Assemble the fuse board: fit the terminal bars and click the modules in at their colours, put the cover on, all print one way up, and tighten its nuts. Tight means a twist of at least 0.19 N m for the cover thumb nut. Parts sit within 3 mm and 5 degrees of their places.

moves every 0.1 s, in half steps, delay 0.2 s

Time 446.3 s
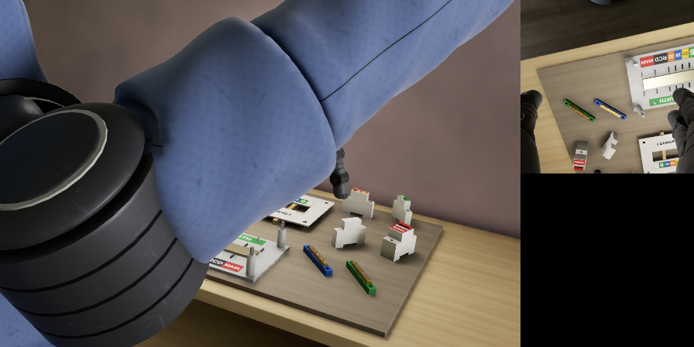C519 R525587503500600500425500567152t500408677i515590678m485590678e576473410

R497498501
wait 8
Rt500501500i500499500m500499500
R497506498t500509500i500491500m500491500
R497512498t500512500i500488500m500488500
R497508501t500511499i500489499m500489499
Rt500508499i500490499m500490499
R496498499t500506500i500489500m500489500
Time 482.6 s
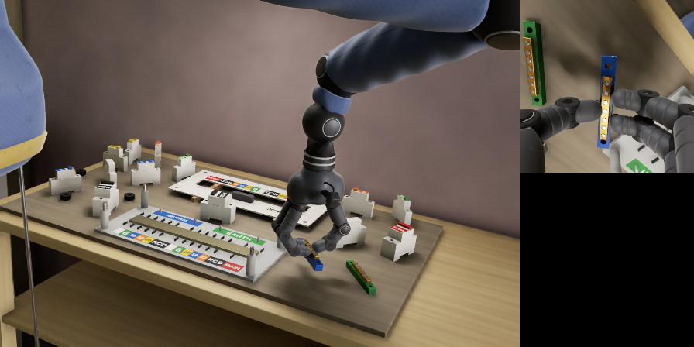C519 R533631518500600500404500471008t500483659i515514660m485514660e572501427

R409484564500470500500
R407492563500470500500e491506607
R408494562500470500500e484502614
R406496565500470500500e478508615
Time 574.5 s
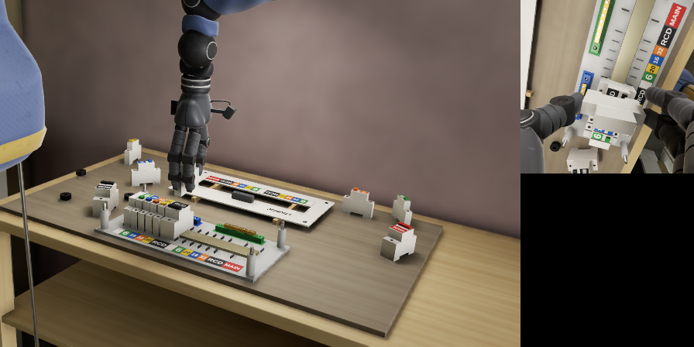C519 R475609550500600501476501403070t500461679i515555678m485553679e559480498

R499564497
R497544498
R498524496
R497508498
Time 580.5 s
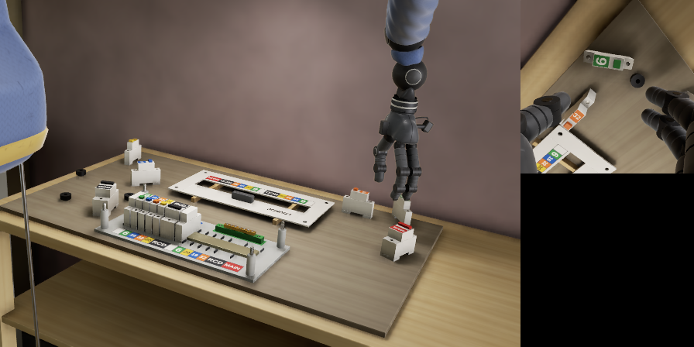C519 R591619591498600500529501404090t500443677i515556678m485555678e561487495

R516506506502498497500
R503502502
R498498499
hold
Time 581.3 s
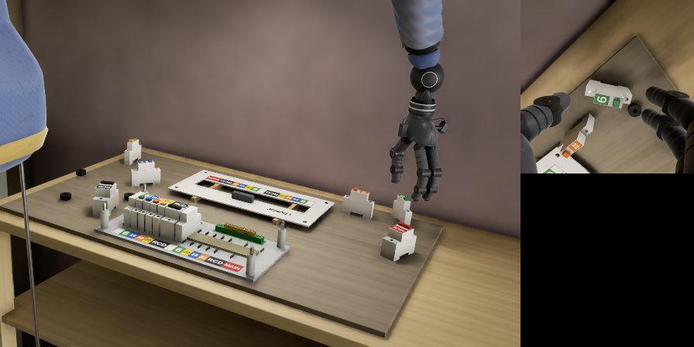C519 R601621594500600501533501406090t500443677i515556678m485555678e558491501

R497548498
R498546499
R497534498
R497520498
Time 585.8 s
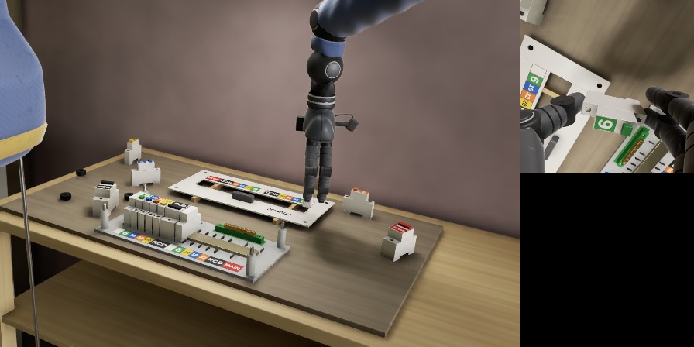C519 R537615567501600501499501400070t500462678i515556678m485553679e569487472

R396496454498516503500
R393496455498516503500
R393502455499516502500
R395502456499516502500e490508529
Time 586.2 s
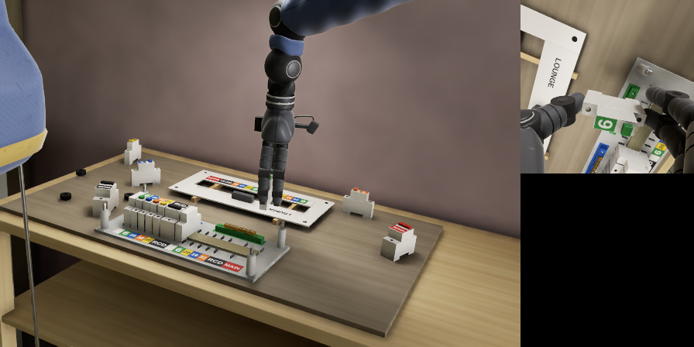C519 R517615558500600501488501401070t500462678i515556678m485553679e568488472

R399514457499514502500
R407528459499514502500
R427540468499512502500
R451544479499506502500
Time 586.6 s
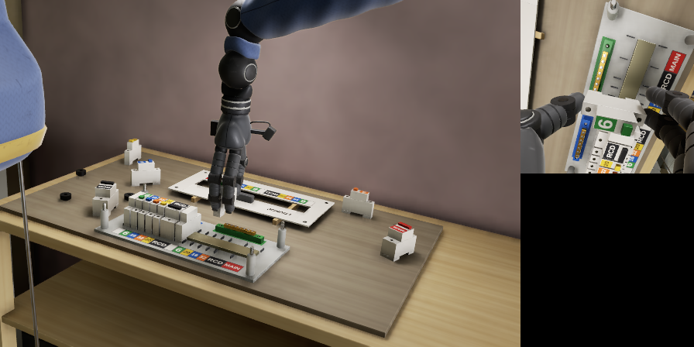C519 R492618547500600501475501403070t500462678i515556678m485553679e566491480

R474538488
R491524496500502500500e498516503
R497510498e500502500
hold
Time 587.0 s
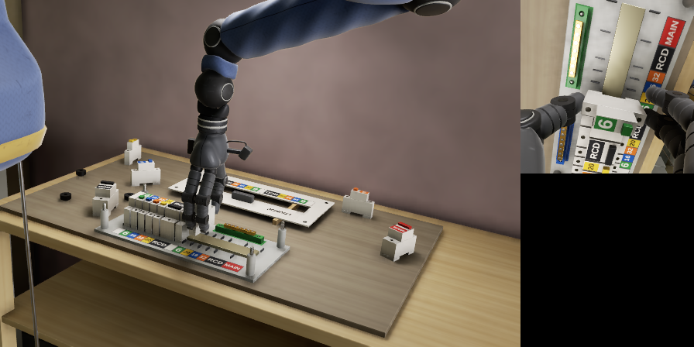C519 R483627543500600500470500405070t500462678i515556678m485553679e564498487

hold
hold
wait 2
R499498502
hold
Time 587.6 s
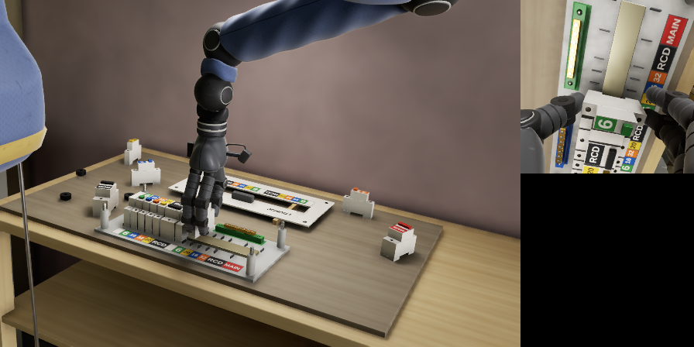C519 R483628543500600500470500405070t500462678i515556678m485553679e563498488

hold
hold
R489496502500498500500
R481498507499498502500
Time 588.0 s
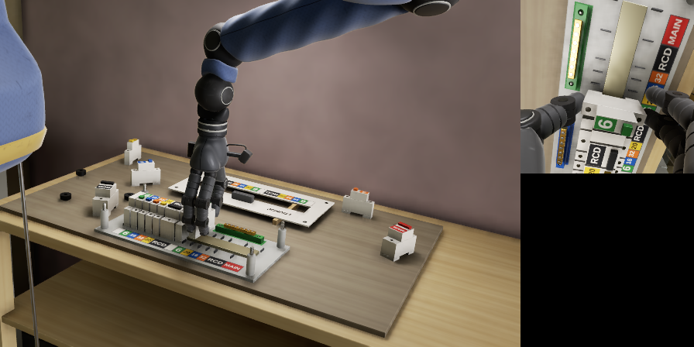C519 R483629544500600500470500405070t500462678i515556678m485553679e563498488

R481508507499498502500
R487518506
R494516501
R497510498
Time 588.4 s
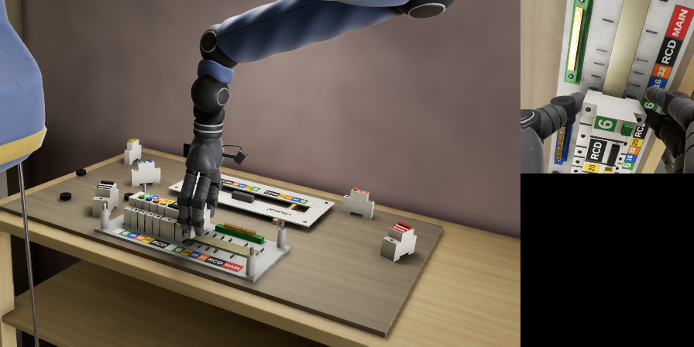C519 R480630545499600499471499404070t500462678i515556678m485553679e562500490

R497508498
R497508498
R498508499
R498510499
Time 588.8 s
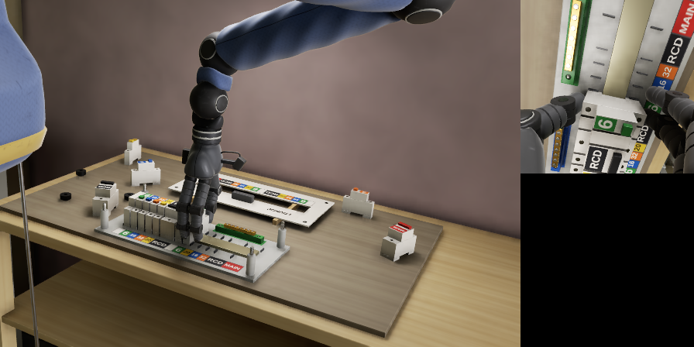C519 R480633545499600499471499404070t500462678i515556678m485554679e562502491

R498510499
hold
R497508498500500500500
hold
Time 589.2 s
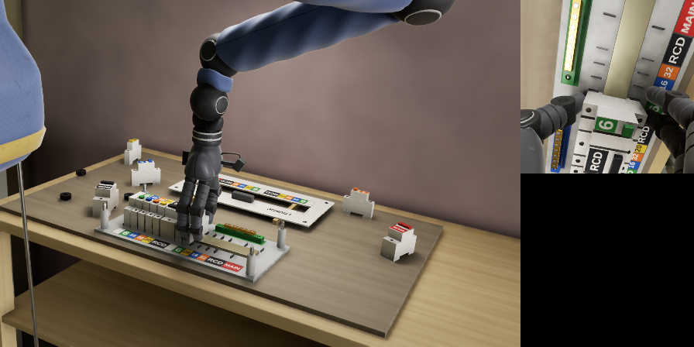C519 R480634545499600500471499404070t500463678i515556678m485554679e562502491

Rt500513498m500479499
R497504498t500504499m500493500
R497498498t500499500i500501500m500501500
R497498498t500498500i500503500m500502500
R497496498t500497500i500504500m500503500
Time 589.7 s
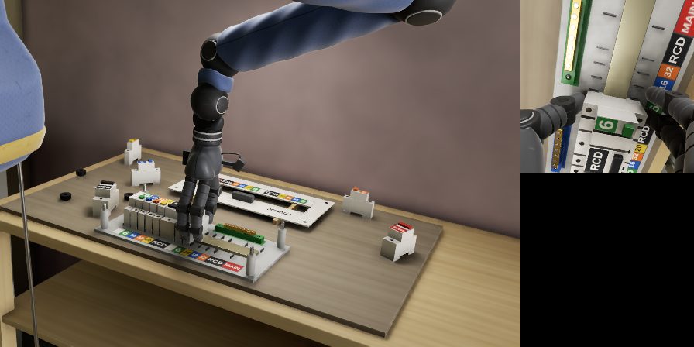C519 R480634545498600499471499404071t500462678i515556678m485555679e562503491

R496488495t500496500i500504500m500503500
R494480494i500501500
R496484495i500498500m500499500
Ri500497500m500497500
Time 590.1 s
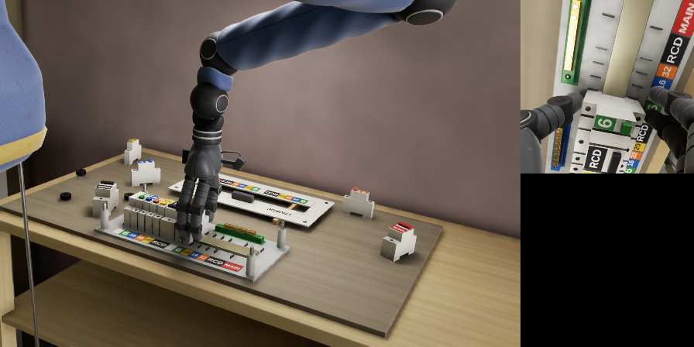C519 R480632545498600499471499404078t500458678i515560678m485558679e562502491

hold
hold
R497498498
R497492498t500502500i500498500m500498500
R497480498
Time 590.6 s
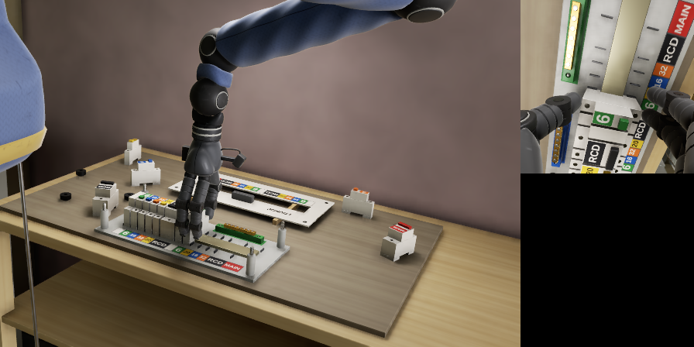C519 R480631545498600499471499404077t500457678i515557678m485556679e562501490

R496462502e504478493
R491440511t500502500e501462503
R481436533500498500500t500492500
R464458568500496500500t500489499m500501500
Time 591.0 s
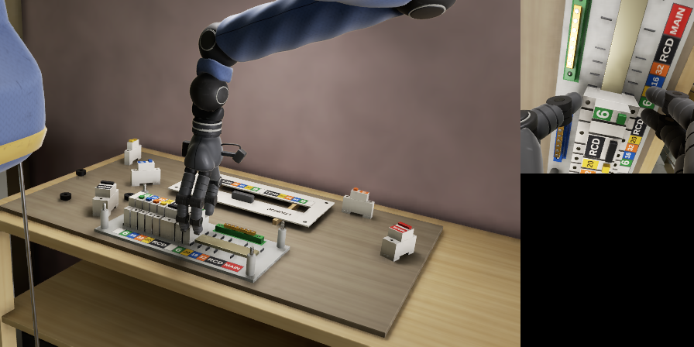C519 R480627545499600500471499404075t500458678i515556678m485555679e563499490

R453482591498496499500t500488499
R448494600498496499500t500492499e452494593
R448496600500496500500t500495499
R450496596501494498500m500500499
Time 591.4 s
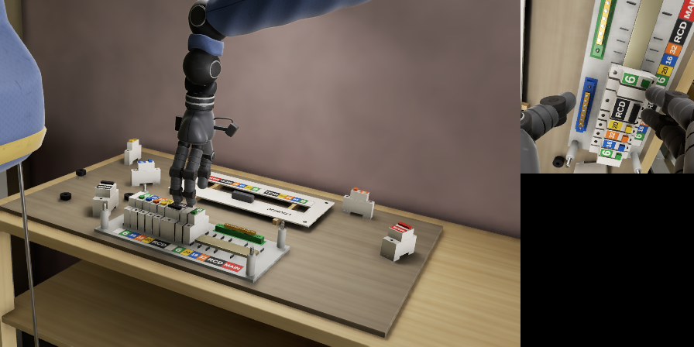C519 R473618558499600499473499404084t500449678i515556678m485555679e557493503

R451496595
R447496597503496499500
R449496598503496499500e441500571
R449498598503496499500
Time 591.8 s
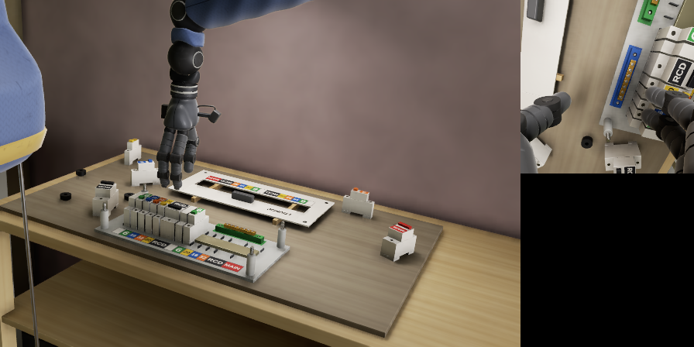C519 R463618580499600498477498403089t500444677i515556678m485555678e544493523

R449498598503494499500
R449498598
R449498598503496499500
R449498598503496499500e423502564
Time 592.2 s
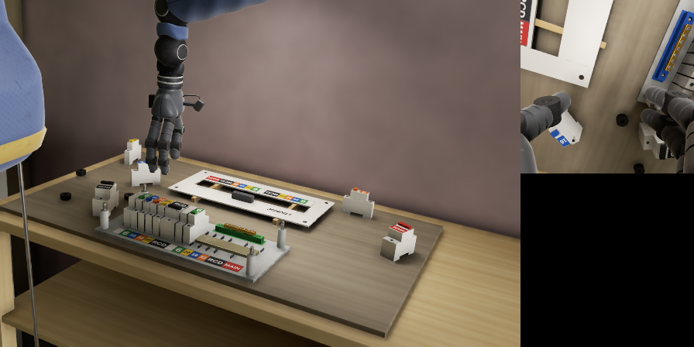C519 R452618603499600499481499402089t500444677i515556678m485555678e529493539

R449498598503496499500
R449496598503496499500
R449494598503494499500
R449496598
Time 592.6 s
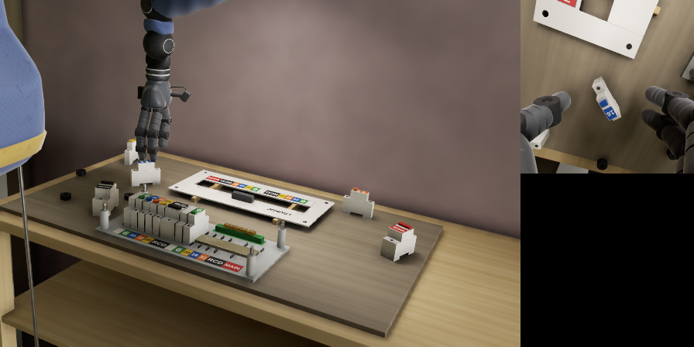C519 R441618625499600499483499401089t500444677i515556678m485555678e512494554

R449498598503496499500
R449498598503496499500
R452498593503496499500
R457498582502496497500
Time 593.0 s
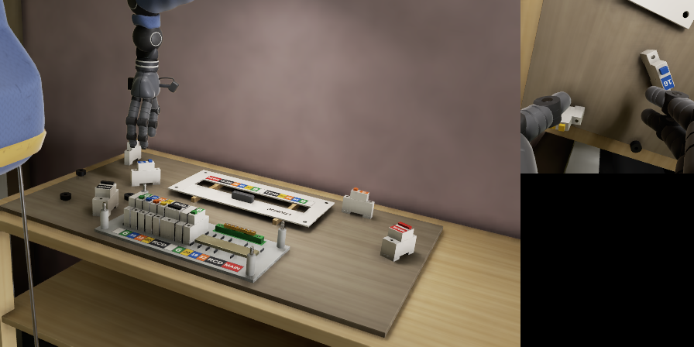C519 R430618647499600499487499401089t500444677i515556678m485555678e491495566

R468504563504496498500
R481512533
R495514511503500499500
hold
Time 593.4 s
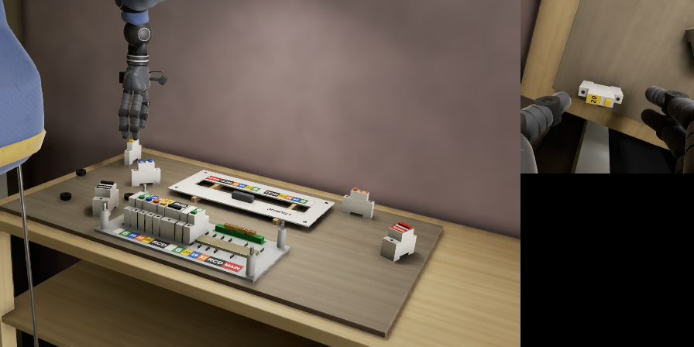C519 R421618666499600499490499400089t500444677i515556678m485555678e468498574

hold
R499498497
hold
hold
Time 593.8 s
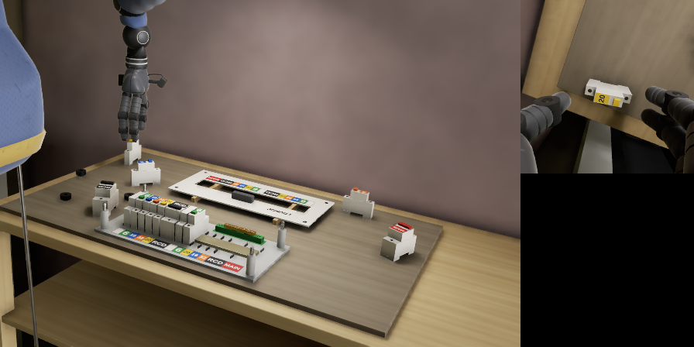C519 R420620668499600500490500400089t500444677i515556678m485555678e466500574

hold
R499500497
hold
hold
hold
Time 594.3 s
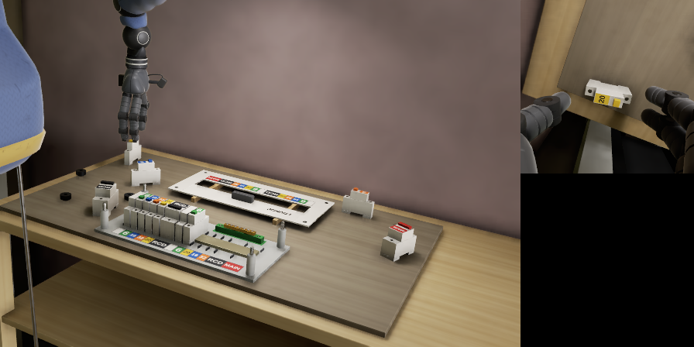C519 R420621668500600500490500400089t500444677i515556678m485555678e466500574

R497508498
R498522499
R498538499
R498548499
R497546498
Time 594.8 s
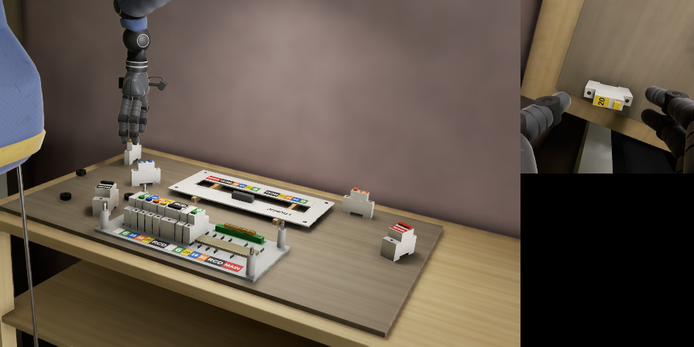C519 R421623668500600500490500400089t500444677i515556678m485555678e465502574

R497538498
R497522498
R498512496
hold
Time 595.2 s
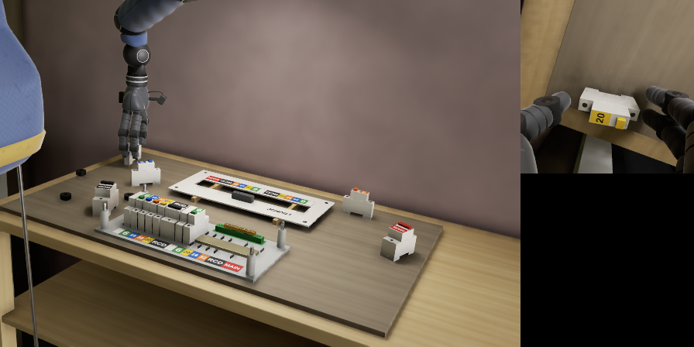C519 R421634668499600500490500400089t500444677i515556678m485555678e462508574

hold
hold
R498498499
Rt500512500m500490500
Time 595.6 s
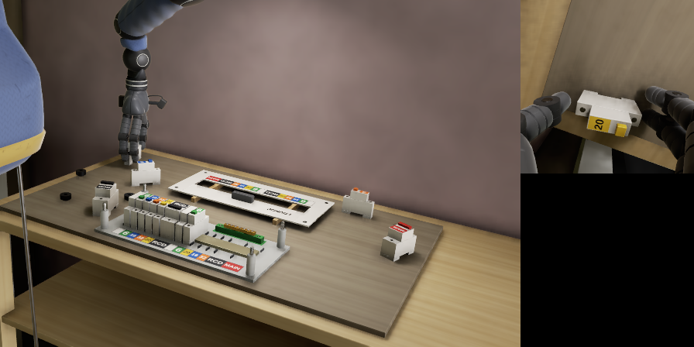C519 R421636668500600500490500400089t500444677i515556678m485555678e462510574

Rt500520501m500486501
Rt500522500m500481499
Rt500521499m500480497
Rt500525496m500480497
Rt500523496m500479497
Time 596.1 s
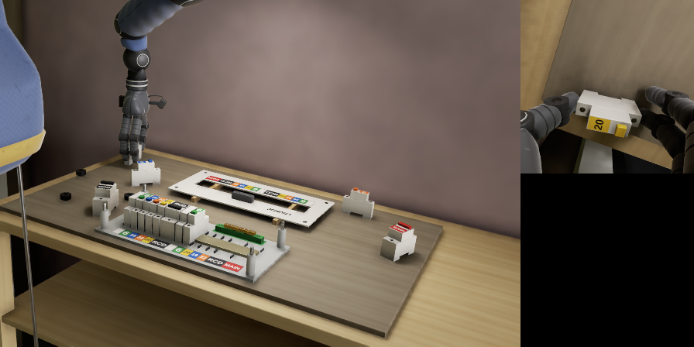C519 R421636668500600500490500400074t500456678i515556678m485549679e462510574

Rt500521496m500477497
Rt500518496m500474497
hold
hold
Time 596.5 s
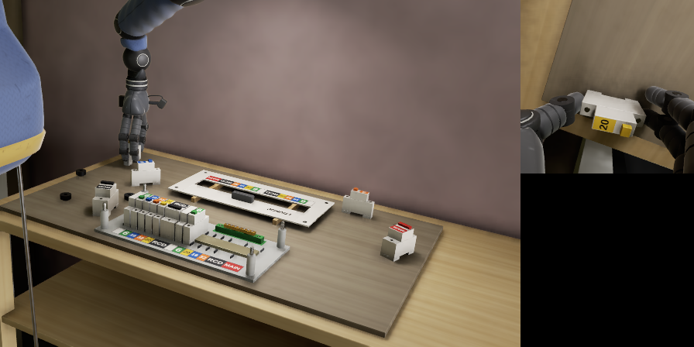C519 R421636668500600500490500400070t500461678i515556678m485552678e462510574

R497496498
R497490498
R498482499
R499470497
R504448486
R512428472500502500500
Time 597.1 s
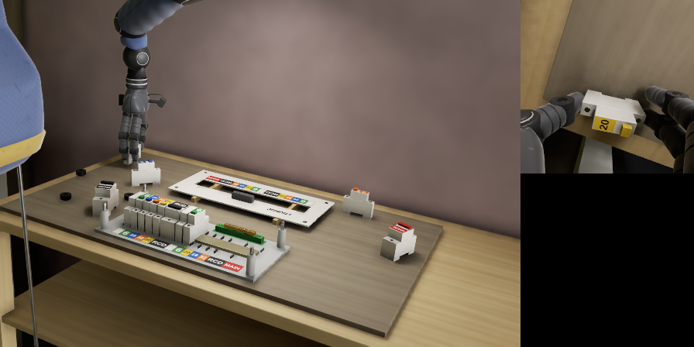C519 R421634668500600500490500400070t500461678i515556678m485553679e463509574

R526422450e573446484
R536430428500504500500
R543442413497504501500e593438468
R548456407497504501500e593446461
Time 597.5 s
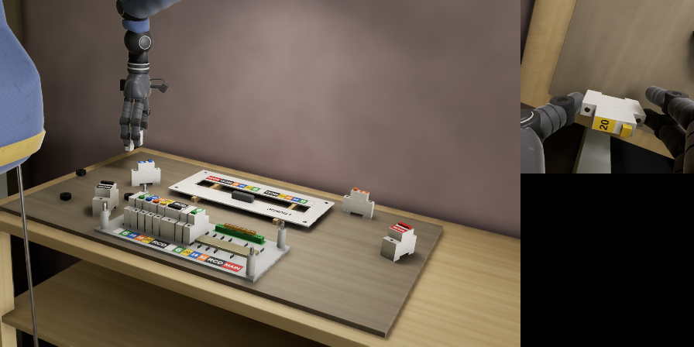C519 R424621662500600501489501401070t500461678i515556678m485553679e475498572

R549468405497504501500e592466456
R549478401497504501500
R551486399497504501500
R551492399497506501500
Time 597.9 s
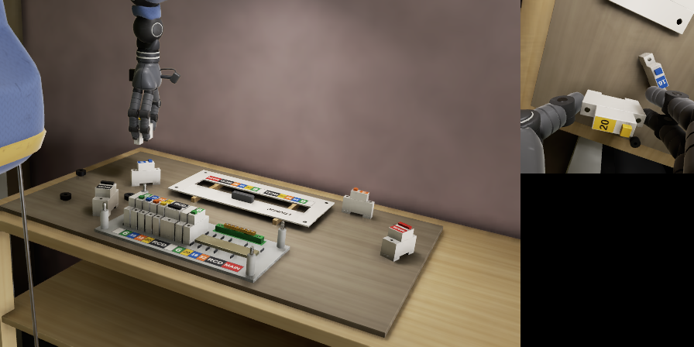C519 R434611642500600501486501401070t500461678i515556678m485553679e498487562

R551496399
R551498399497504501500
R551498399497504501500
R549496401497504501500e569496436
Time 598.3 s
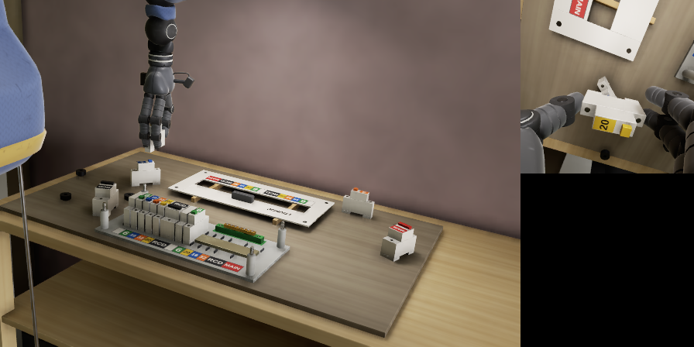C519 R446610620500600501483501401070t500461678i515556678m485553679e518485549

R549498401497506501500e566494433
R549498401
R551498399497504501500
R551498402498504499500
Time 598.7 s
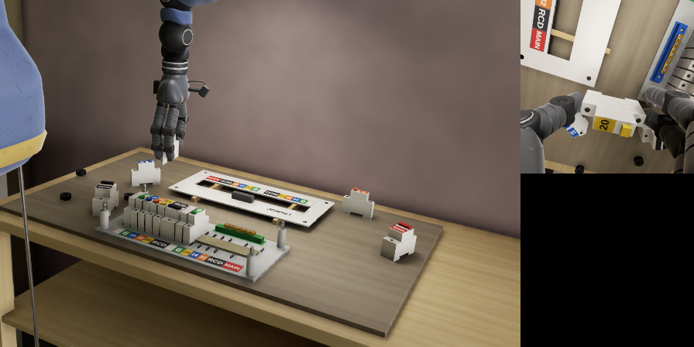C519 R457609598500600501479501402070t500461678i515556678m485553679e535484534

R551498402498504499500
R549498401497504501500e559498412
R548496400497506501500
R549496401
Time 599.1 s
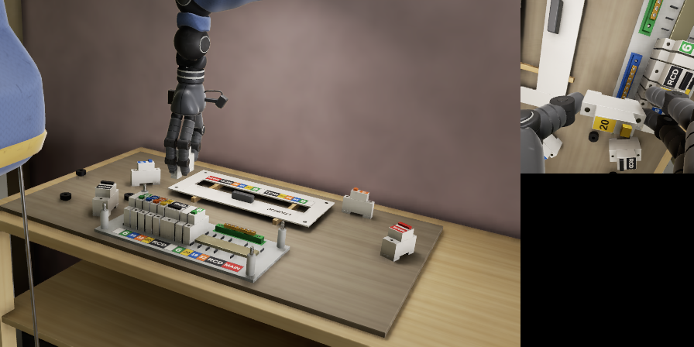C519 R469610576500600501476501403070t500461678i515556678m485553679e549484516

R549498401498504499500
R547502404498504499500
R539522420498504499500e536516413
R529548442e523530441
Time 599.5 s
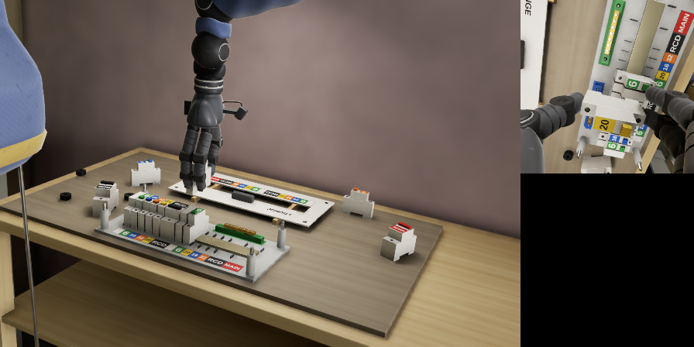C519 R481610554500600501473500404070t500461678i515556678m485553679e561485494

R512566472e509540475
R501574491e503544499
R497554501e503540499
R498530499e504530491
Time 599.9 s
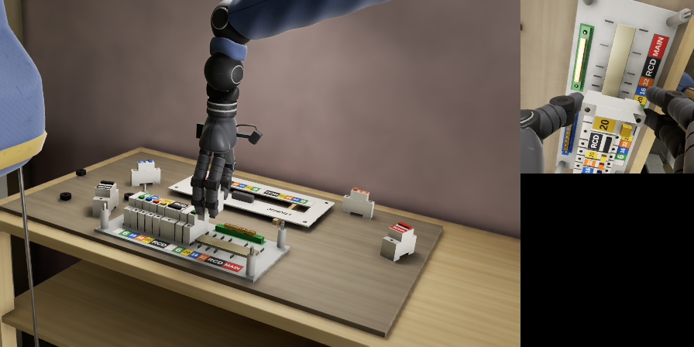C519 R487620541500600500471500404070t500461678i515556678m485553679e566491482

R498516496e502526489
Re505508489
hold
R497496498
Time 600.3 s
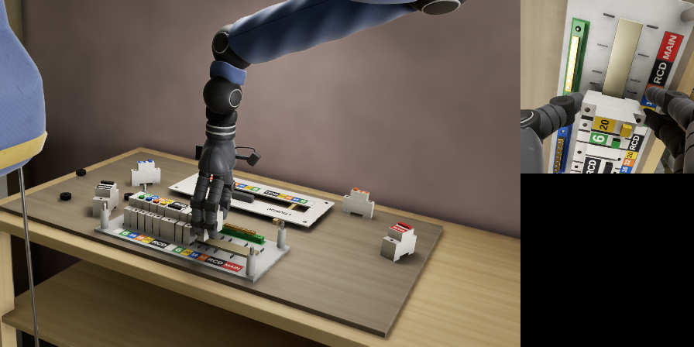C519 R488629541500600500471500404070t500461678i515556678m485553679e565498483

hold
hold
R496496499
R494494501
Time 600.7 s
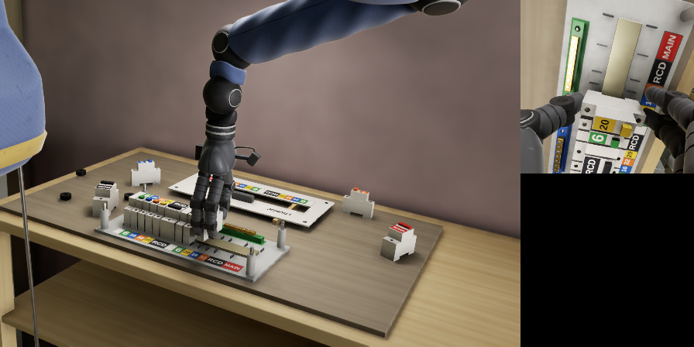C519 R487629541500600500471500404070t500461678i515556678m485553679e565498483

hold
hold
hold
R491498503
R484500506501498503500
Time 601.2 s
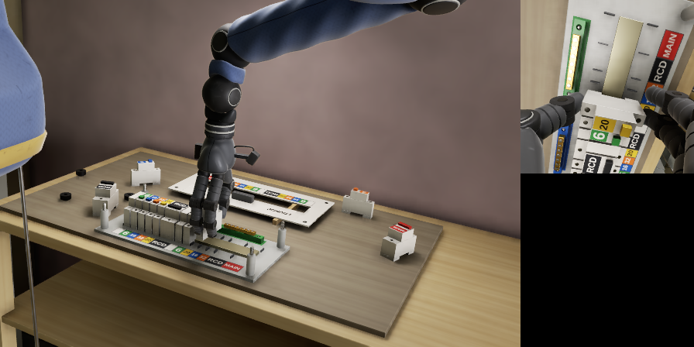C519 R487628541500600500471500404070t500461678i515556678m485553679e565497483

R484508506
R489518502
R493518500
R496512499
